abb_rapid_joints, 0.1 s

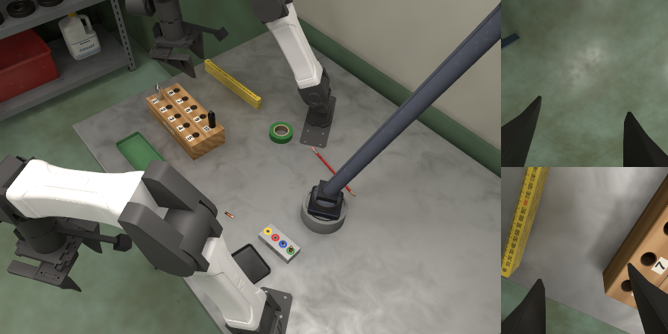R joints 2 28 71 84 92 -2, 398 -297 117, -6 -3 -100, -6 100 -3, 75. L joints 1 22 80 76 91 1, 396 297 113, 5 1 -100, 0 100 1, 75. Camera 22 531 833, 17 -59 -79, -96 -27 0
T_ROB_R: MoveAbsJ [1.6,28.4,70.6,84.5,91.7,-1.6], vmax, fine, tool0;
T_ROB_R: g_MoveTo 75.0;
T_ROB_L: MoveAbsJ [0.8,21.6,80.3,75.6,90.6,0.9], vmax, fine, tool0;
T_ROB_L: g_MoveTo 75.0;

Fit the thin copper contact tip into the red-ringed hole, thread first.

T_ROB_L: g_MoveTo 67.0;
